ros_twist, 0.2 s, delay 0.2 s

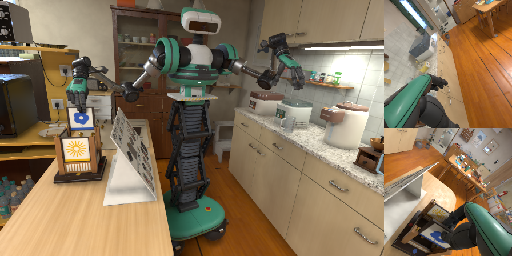R 159 -651 1117, 4 -2 -100, 96 -28 5, 0, tips 15 39 124, 24 54 126, 6 54 125, -11 43 56, -22 42 51. L 535 167 1268, 0 0 -100, -100 0 0, 96, tips 15 12 123, 21 -106 124, 4 -106 125, -13 -107 122, -28 -104 102. Base. Camera 1201 -677 1367, -83 46 -32, 47 88 6

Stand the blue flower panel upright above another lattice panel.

right_twist: {linear: {x: 0.002, y: -0.002, z: -0.123}, angular: {x: 0.00, y: 0.00, z: 0.00}}
right_gripper: {position: 0.000}
right_thumb: {thumb_x: 0.000, thumb_y: 0.000, thumb_z: 0.000}
right_index: {index_x: 0.000, index_y: 0.000, index_z: 0.000}
right_middle: {middle_x: 0.000, middle_y: 0.000, middle_z: 0.000}
right_ring: {ring_x: 0.000, ring_y: 0.000, ring_z: 0.000}
right_little: {little_x: 0.000, little_y: 0.000, little_z: 0.000}
left_twist: {linear: {x: 0.000, y: 0.000, z: 0.000}, angular: {x: 0.00, y: 0.00, z: 0.00}}
left_gripper: {position: 0.096}
left_thumb: {thumb_x: 0.000, thumb_y: 0.000, thumb_z: 0.000}
left_index: {index_x: 0.000, index_y: 0.000, index_z: 0.000}
left_middle: {middle_x: 0.000, middle_y: 0.000, middle_z: 0.000}
left_ring: {ring_x: 0.000, ring_y: 0.000, ring_z: 0.000}
left_little: {little_x: 0.000, little_y: 0.000, little_z: 0.000}
cmd_vel: {linear: {x: 0.000, y: 0.000}, angular: {z: 0.00}}
